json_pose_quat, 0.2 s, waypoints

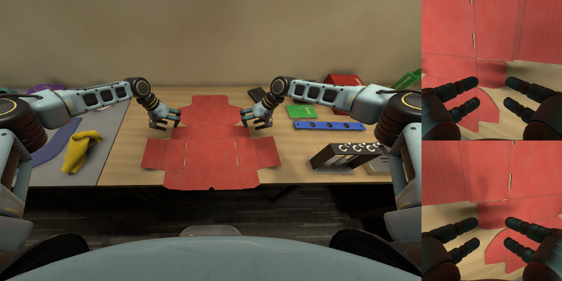R 558 -180 51, 0 34 -94, 0 94 34, 37, tips 19 -26 111, 19 26 111, -19 26 111, -19 -27 111. L 559 166 52, 0 -34 -94, 0 94 -34, 37, tips 19 27 111, 19 -26 111, -19 -26 110, -19 26 111. Base. Head -1 56. Camera 126 -1 585, 55 -1 -83, -1 -100 0
{"right": {"position": [0.558, -0.180, 0.051], "rotation": [0.002, 0.000, -0.985, -0.175], "gripper": 0.037, "thumb": [0.019, -0.026, 0.111], "index": [0.019, 0.026, 0.111], "middle": [-0.019, 0.026, 0.111], "ring": [-0.019, -0.027, 0.111]}, "left": {"position": [0.559, 0.166, 0.052], "rotation": [0.000, 0.001, -0.985, 0.174], "gripper": 0.037, "thumb": [0.019, 0.027, 0.111], "index": [0.019, -0.026, 0.111], "middle": [-0.019, -0.026, 0.110], "ring": [-0.019, 0.026, 0.111]}, "base": [0.000, 0.000, 0.000], "head": [-0.014, 0.980]}

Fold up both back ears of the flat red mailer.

{"right": {"position": [0.558, -0.180, 0.044], "rotation": [0.002, -0.001, -0.985, -0.174], "index": [0.019, 0.027, 0.111], "middle": [-0.019, 0.027, 0.111]}, "left": {"position": [0.559, 0.166, 0.045], "thumb": [0.019, 0.027, 0.112], "index": [0.019, -0.027, 0.111]}}
